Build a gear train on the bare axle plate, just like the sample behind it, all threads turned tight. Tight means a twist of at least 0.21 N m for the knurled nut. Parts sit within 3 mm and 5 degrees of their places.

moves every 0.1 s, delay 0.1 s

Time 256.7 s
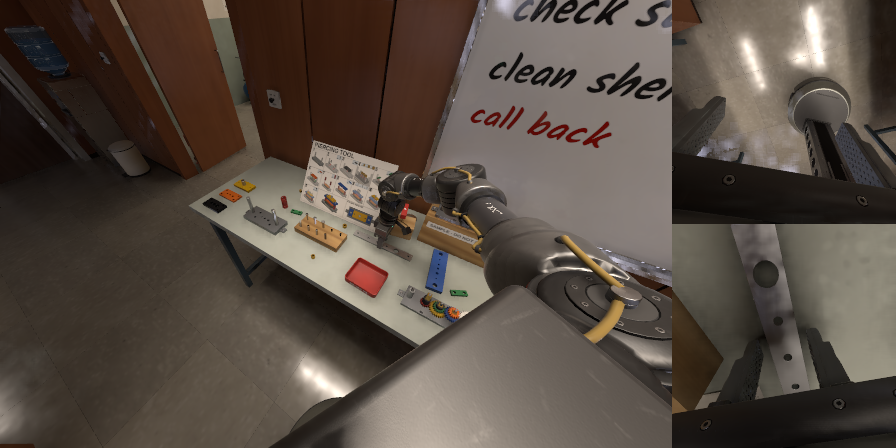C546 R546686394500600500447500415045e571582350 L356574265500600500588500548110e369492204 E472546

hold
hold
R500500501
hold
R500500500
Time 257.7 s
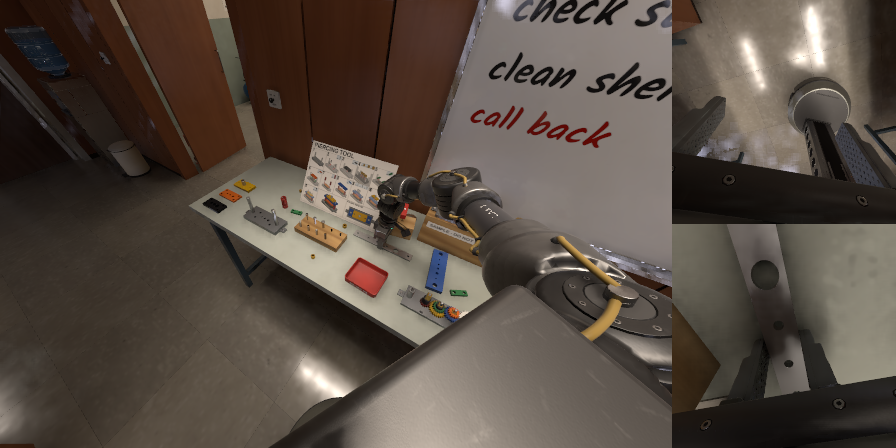C546 R546688394500600500447500415032e570583350 L356574265500600500588500548110e369492204 E472546

hold
R500494500
R500483500
R500467500
R500453499e519468504
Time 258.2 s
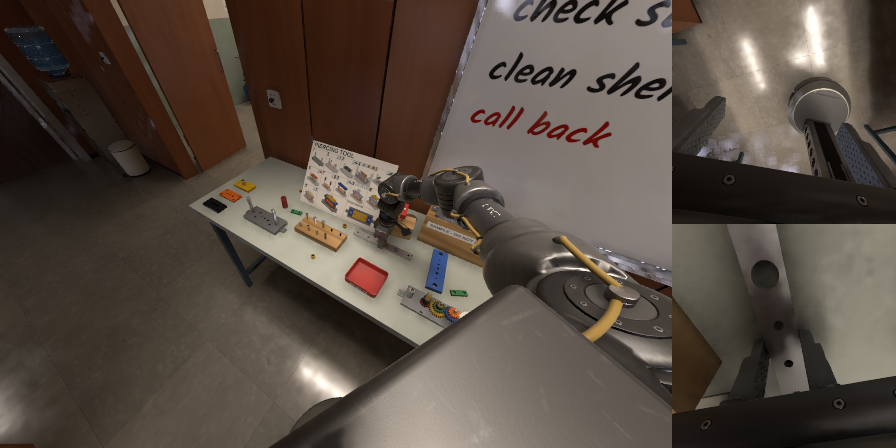C546 R546685394500600500447500415031e572582350 L356574265500600500588500548110e369492203 E472546

R500444499e520463504
R500441499
R500443497499494500500
R499446496500484500500
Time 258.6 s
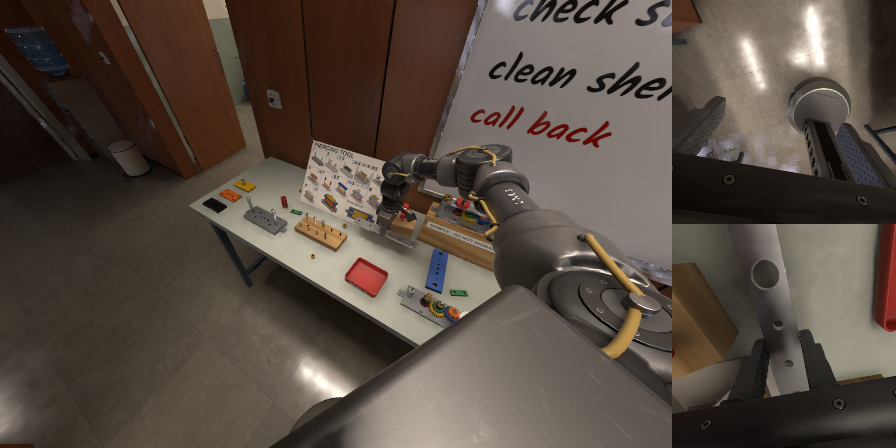C546 R546665394500600500447500415031e580568351 L356573265500600500588500548110e369492204 E472546

R497458493500471500500e509466500
R497475490500460499500e505473499
R496491488499455499500e501485500
R496499487499453499500e502492500
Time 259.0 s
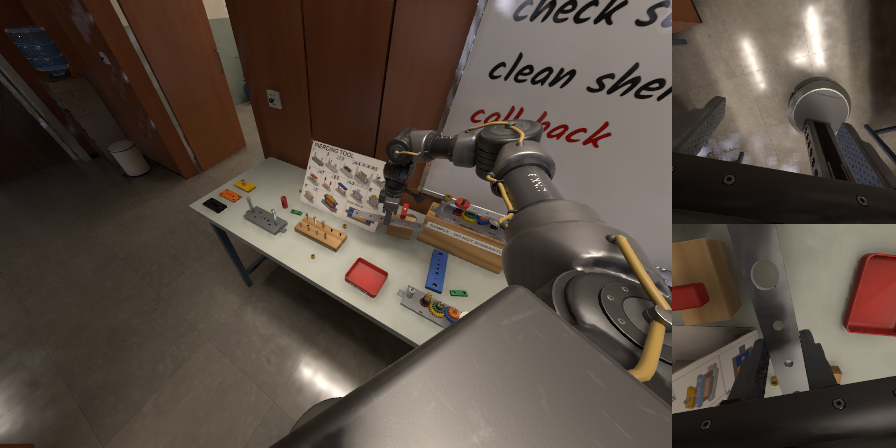C546 R545649392500600501480501402031e584556351 L356574265500600500588500548110e369492204 E472546

R496499489500452500500e504493499
R496499488500452500500e503491499
R496499488500453500500
R496500487500453500500
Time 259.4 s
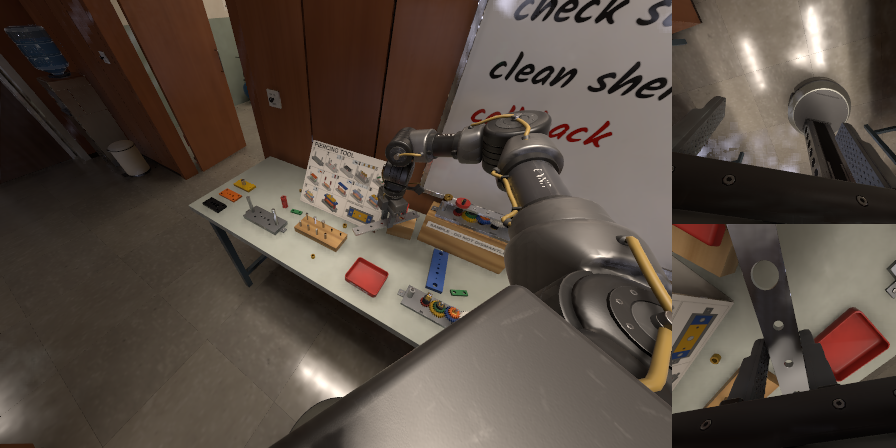C546 R544648387500600500544500410031e585553350 L356573265500600500588500548110e370492203 E472546

R496499488500453500500
R496499488500453500500
R495499489500453500500
R496499488500452500500
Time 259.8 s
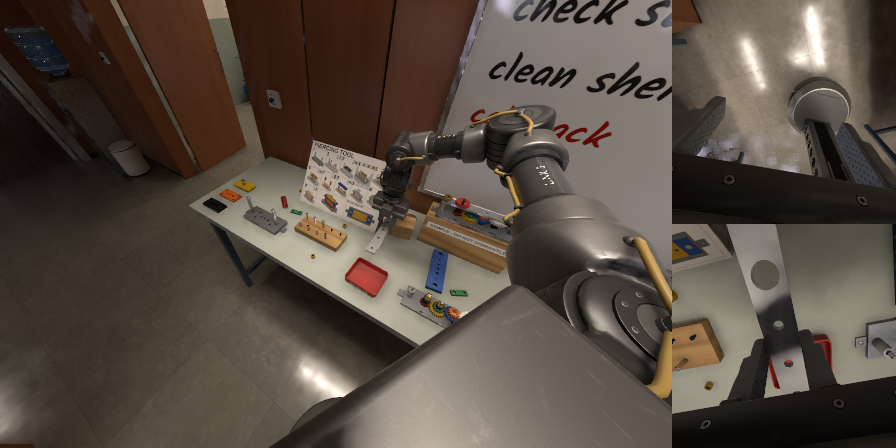C546 R542648382500600500590500456031e586551350 L356573265500600500588500548110e370492204 E472546

R496499488500452500500
R496499488500453500500
R496499488500453500500
R496499487499452500500
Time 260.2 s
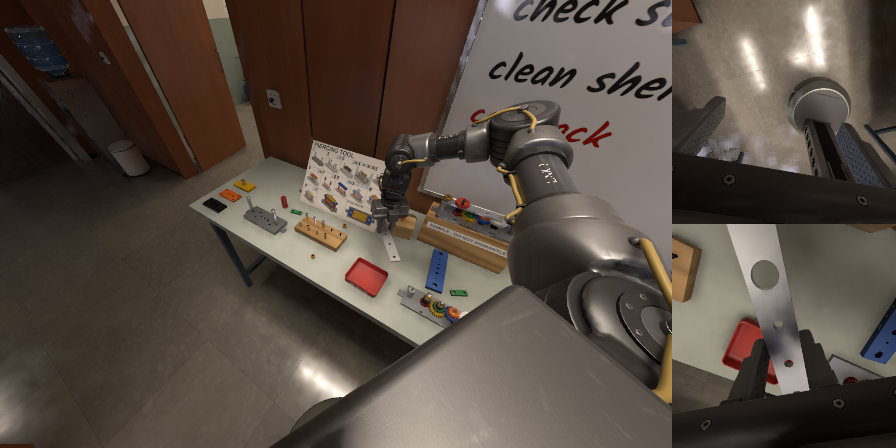C546 R541648378500600500598500520031e586549350 L356573265500600500588500548110e369492204 E472546

R496500488499453500500
R496500489500455500500
R496499491500462500500
R498499493500472500500
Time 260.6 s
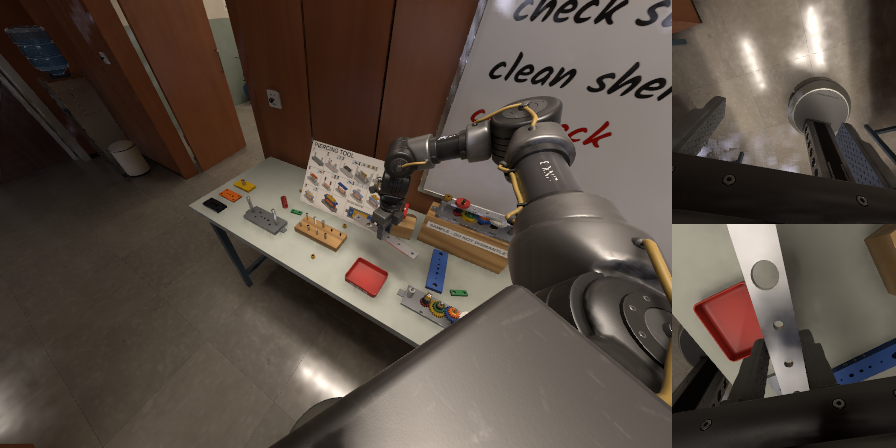C546 R539648373500600500565500576031e586547350 L356573265500600500588500548110e370492204 E472546

R498499495500482500500
R500500498500492500500
R500499499
hold
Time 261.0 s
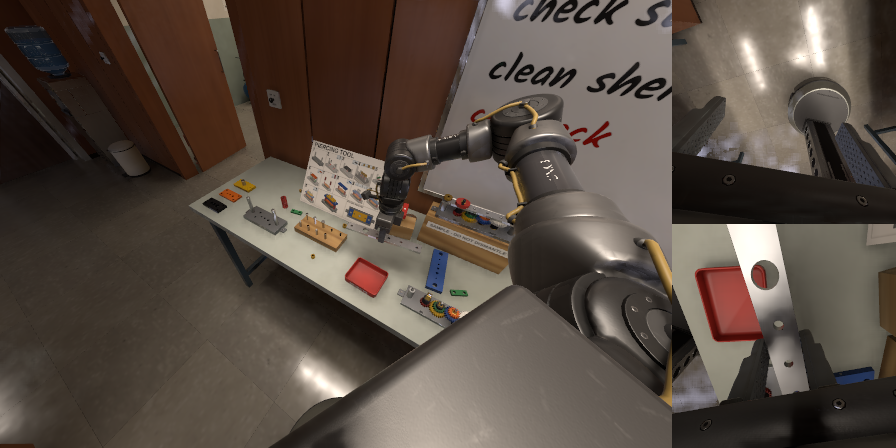C546 R538648371500600500541500591031e586547350 L356573265500600500588500548110e370492204 E472546

R500499500500500500500
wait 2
B499500500
B493500497
B480500492
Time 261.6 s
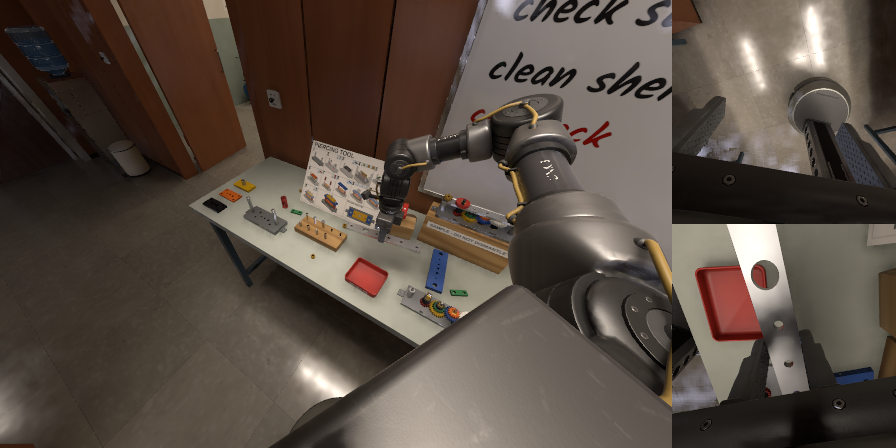C546 R538648371500600500541500591031e586547350 L356573265500600500588500548110e370492204 E472546

B466501484
B454501475
R505497494 B444502472
R504498496 L505497496 B438502471
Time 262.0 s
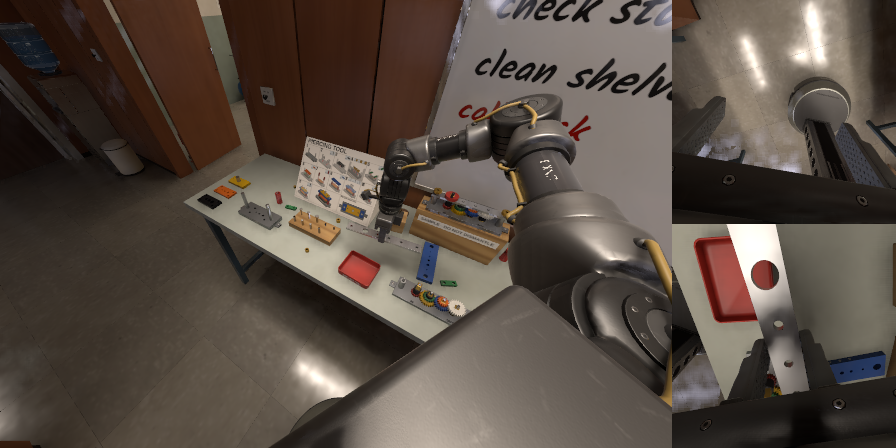C546 R539648370501600499541500591031e587547349 L356574265501600500588500548110e371492202 E472546

B436503470
B439503472
B444503476
B453502482
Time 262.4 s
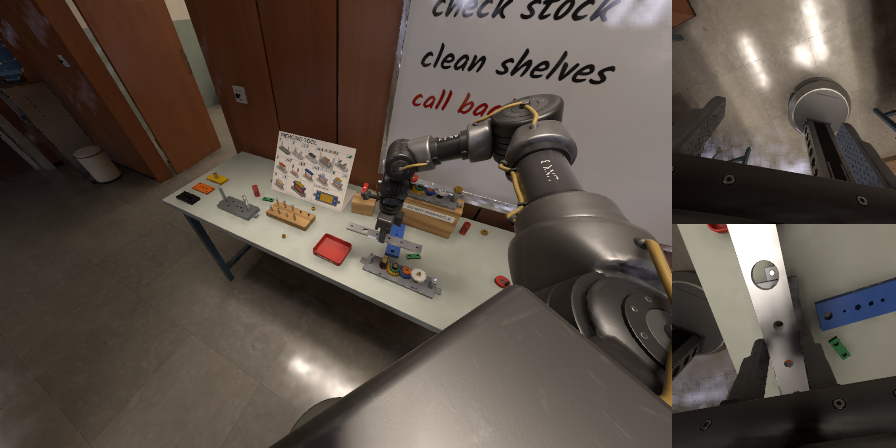C546 R538648371500600500541500591031e586547350 L356573265500600500588500548110e369492204 E472546

L498501501 B464502487
R498500502 B479501493
hold
hold
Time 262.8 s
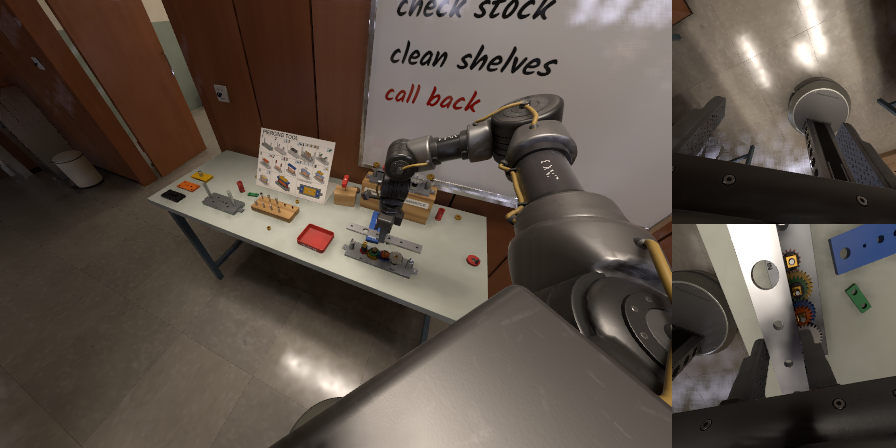C546 R538648372500600500541500591031e585547351 L356573265500600501588500548110e368493205 E472546

hold
L498501501
hold
hold
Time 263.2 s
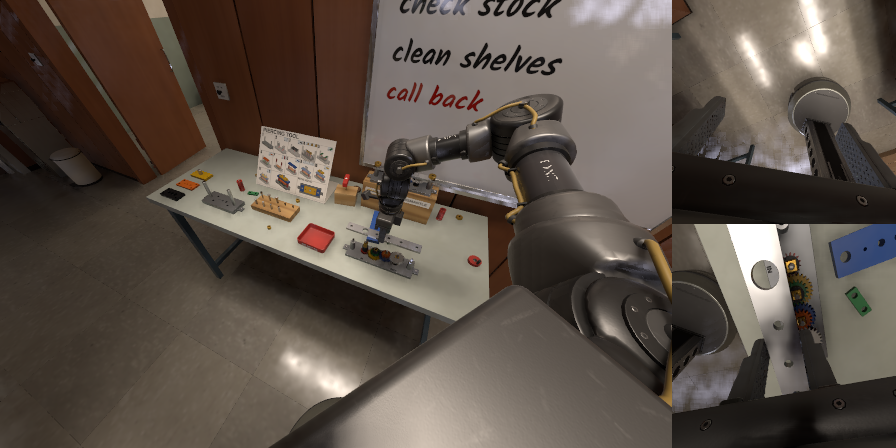C546 R539648371500600499541500591031e587547349 L356574264500600500588500548110e370492202 E472546

hold
hold
hold
R499508500500499500500
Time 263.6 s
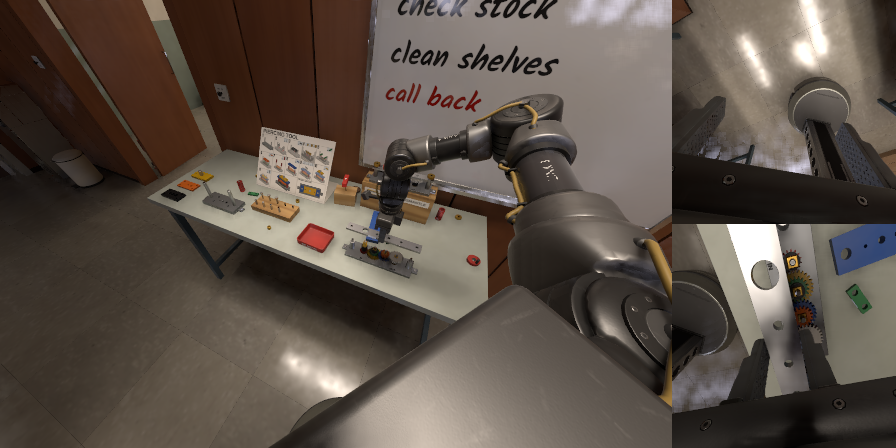C546 R538648371500600500541500591031e586547350 L356573265500600500588500548110e369492204 E472546

R500517498
R501527497e498523502
R500531499e497526502
R501528500
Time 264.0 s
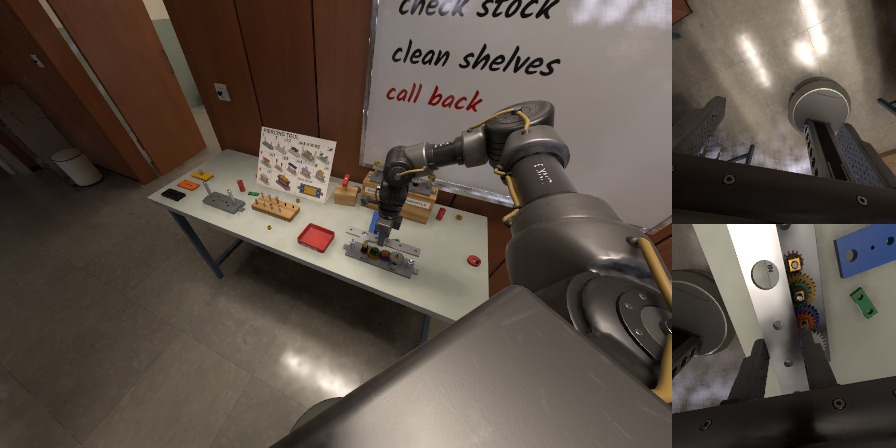C546 R538656371500600500540500592031e585554351 L356574265500600500588500548110e369492204 E472546

R500520501
R499510500
hold
R500499499
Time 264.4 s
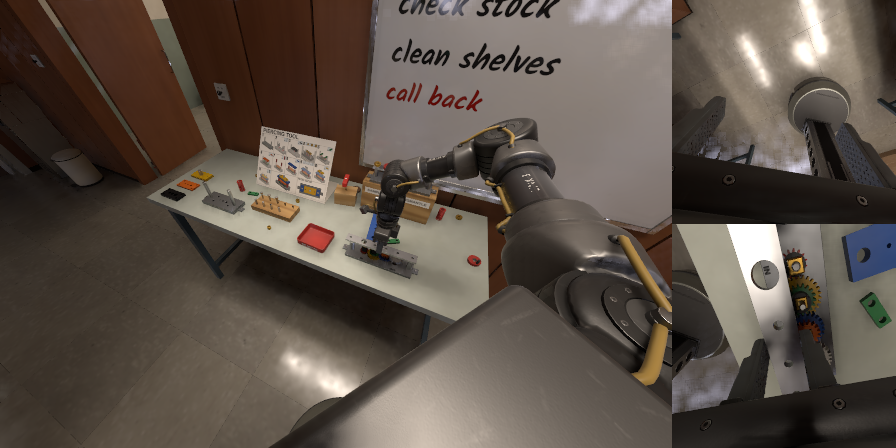C546 R539663370500600500540500592031e584558350 L356573265500600500588500548110e370492203 E472546

hold
hold
R504501509
R508503517500500499500
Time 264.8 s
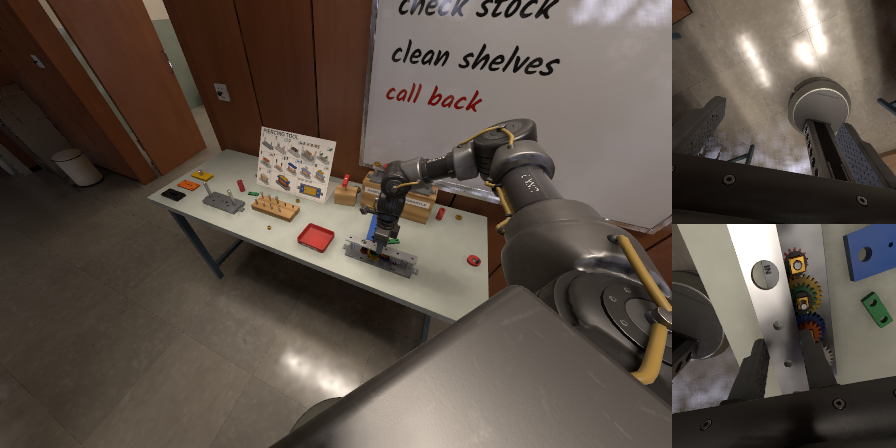C546 R538663371500600500540500592031e584558351 L356573265500600500588500548110e369492204 E472546

R509508517
R505511511
R503511504
R501507501
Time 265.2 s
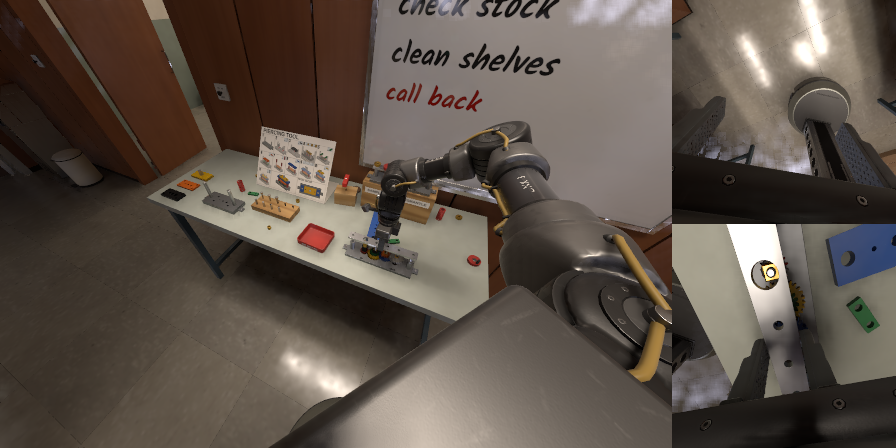C546 R541666376501600500540500592031e582559351 L356573265500600500588500548110e369492204 E472546

R500505500
R500505500
R500505500
R500505499
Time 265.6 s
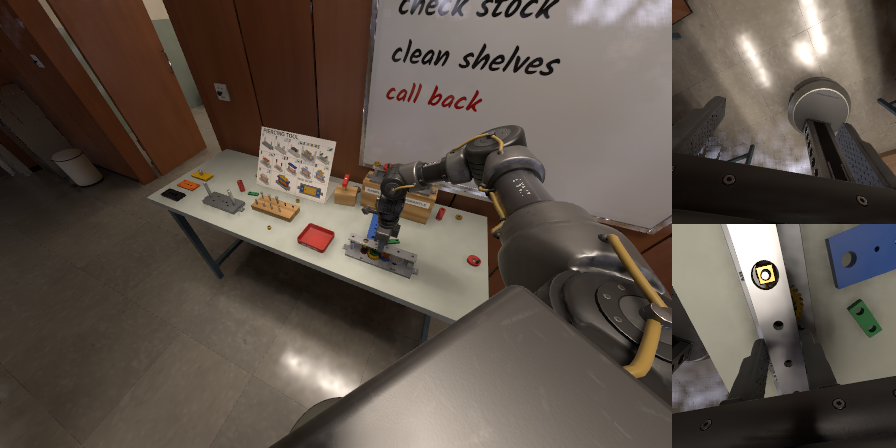C546 R541669377501600500540500592031e582561351 L356573265500600500588500548110e369492204 E472546

R499505499
R500505500
R500503500
hold
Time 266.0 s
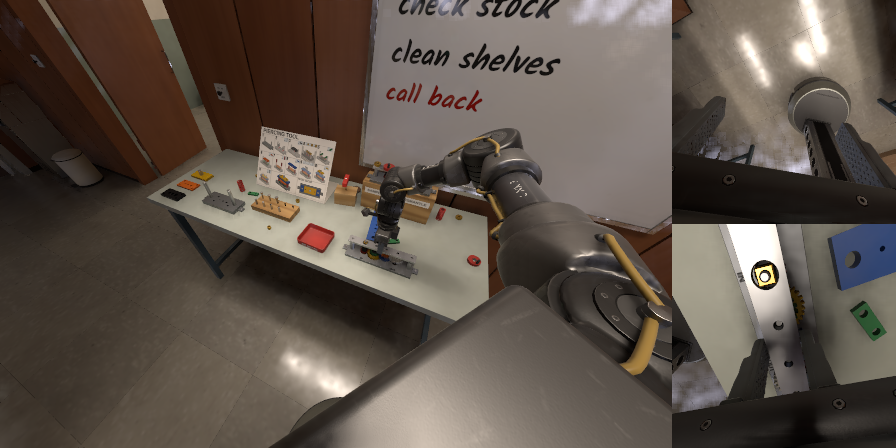C546 R541672377501600500540500592031e581563351 L356573265500600500588500548110e369492203 E472546

hold
hold
R500500499
R500502499
R500503500
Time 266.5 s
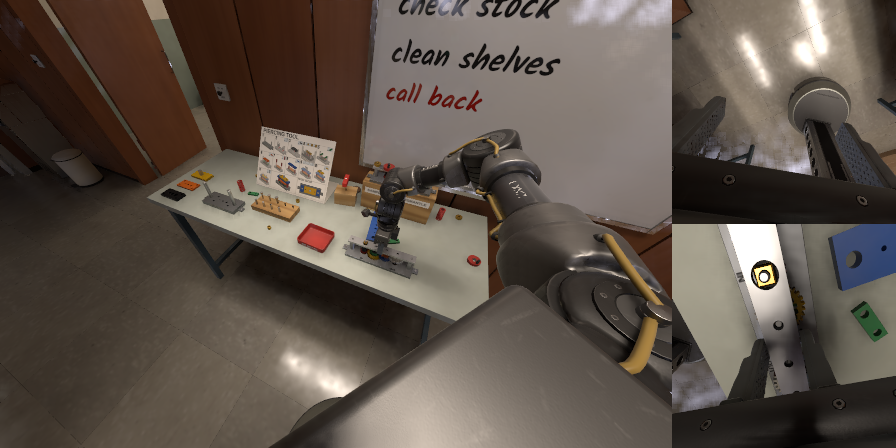C546 R541672376501600500540500592031e581563351 L356573265500600500588500548110e369492204 E472546

R500504500
R500504500
hold
hold
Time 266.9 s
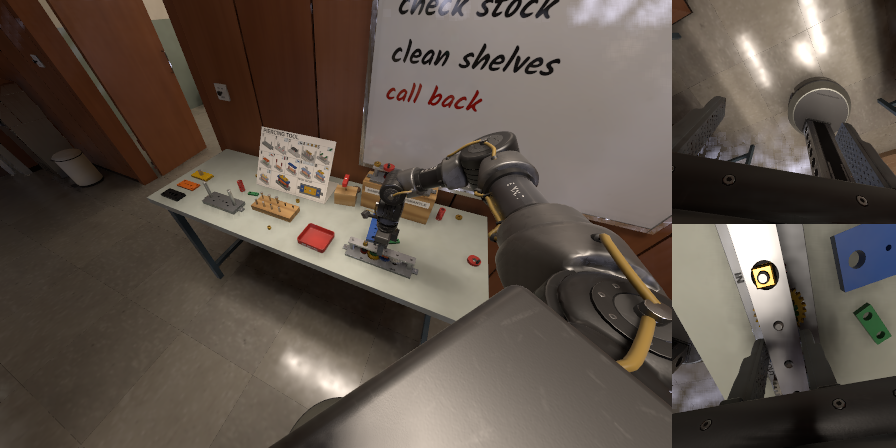C546 R541674377501600500540500592031e580564351 L356573265500600500588500548110e370492204 E472546

hold
R500500500499500500510
hold
hold
hold
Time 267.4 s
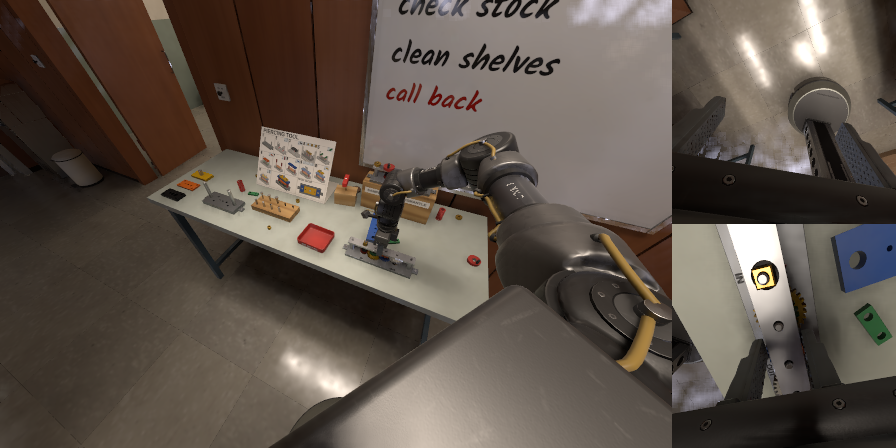C546 R541674377500600499540501592041e580564351 L356573265500600500588500548110e369492204 E472546

hold
hold
R500494500
R500484500
R504473500501503500500
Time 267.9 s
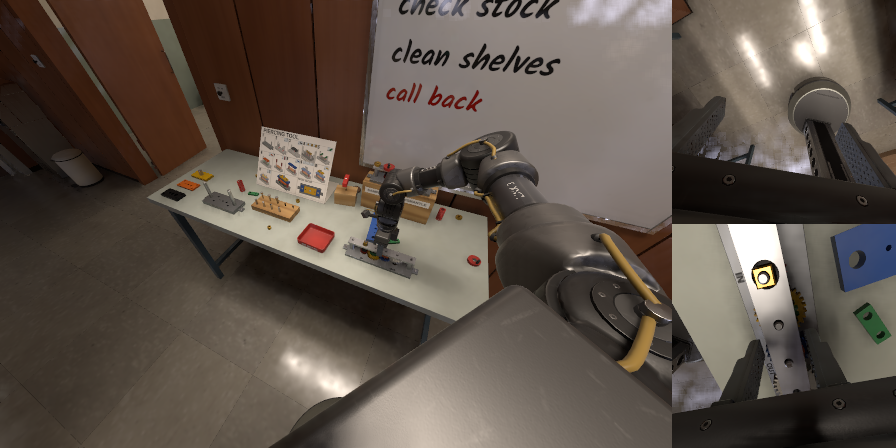C546 R541673377501600499540501592041e580564351 L356573265500600500588500548110e369492204 E472546

R512465501501509501500
R526469503500519501500
R543482505500531500500
R555495506500539500500
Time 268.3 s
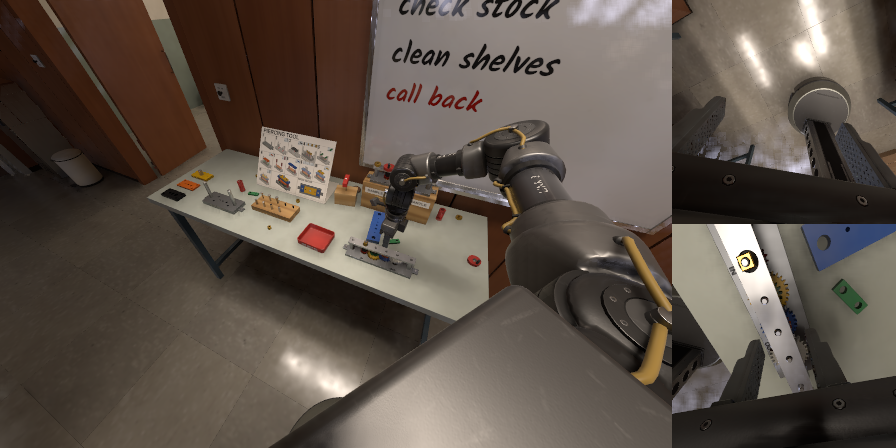C546 R548661378500600500556500583041e589558349 L356574265500600500588500548110e370492204 E472546

R559501507500542500500e536500482
R558501507499542500500
R558500507500543500500
R558499506500543500500
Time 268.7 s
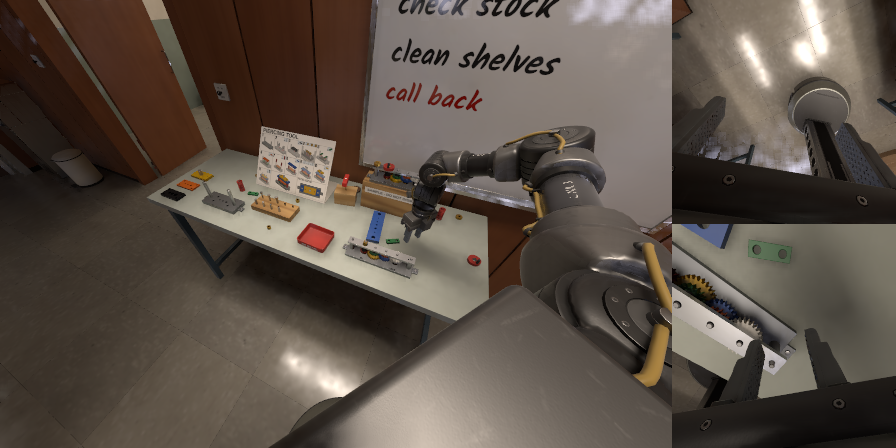C546 R571660381500600500592500539041e602557342 L356573265500600500588500548110e369492203 E472546

R559500506500543500500
R558500507500542500500
R559501507500542499500
R557500508500542499500
